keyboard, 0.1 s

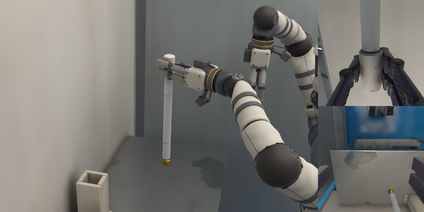R 308 495 1150, 0 100 0, -23 0 -97, 120. L 34 403 1112, -78 1 63, -63 0 -78, 29. Camera 846, 1 43 90, 100 -3 0

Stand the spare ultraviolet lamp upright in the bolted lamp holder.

L> a17 r12 s11 q2 x29
